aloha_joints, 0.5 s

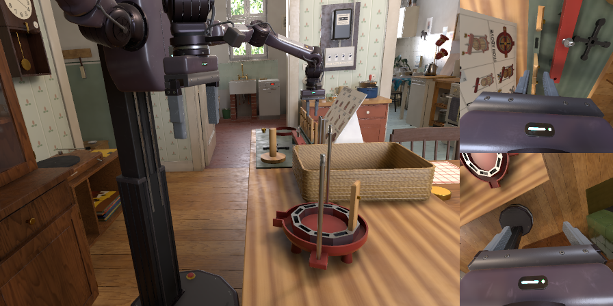R joints -17 122 15 121 -69 23 135, 392 -348 338, 0 0 -100, 0 -100 0, 110. L joints 97 63 -136 45 -61 30 -172, 438 657 168, -1 -1 -100, -94 -34 1, 28. Torso joints 921. Base. Camera 670 -795 447, -41 86 -31, 91 42 -6
[1.689, 1.107, -2.382, 0.791, -1.071, 0.520, -2.998, 0.25, -0.303, 2.137, 0.262, 2.120, -1.197, 0.404, 2.360, 1.00, 0.921, 0.000, 0.000, 0.000]

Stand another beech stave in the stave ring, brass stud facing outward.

[1.672, 1.104, -2.381, 0.783, -1.055, 0.524, -2.992, 0.25, -0.303, 2.137, 0.261, 2.120, -1.197, 0.404, 2.360, 1.00, 0.921, 0.000, 0.000, 0.000]
